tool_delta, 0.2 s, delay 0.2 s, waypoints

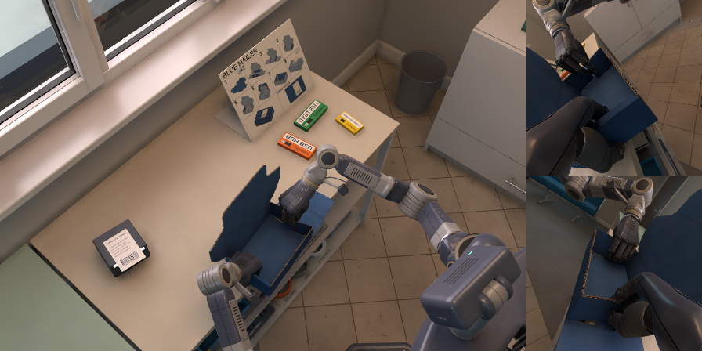R 99 1420 790, -9 97 -21, -77 -20 -61, 0, tips 16 45 122, 25 53 126, 5 43 121, -10 43 56, -22 42 51. L -30 1440 617, 2 100 3, -59 3 -81, 16, tips 16 -34 122, 21 -64 124, 4 -66 124, -12 -65 122, -27 -67 109. Base. Camera 1458, 0 83 56, 100 -1 0

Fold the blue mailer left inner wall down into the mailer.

R500499503500501499500t499531482i491474486m499489493r500500500l500500500 L500503498507500500484t501486496i500510498m500506499r500505500l500505500 B500500500
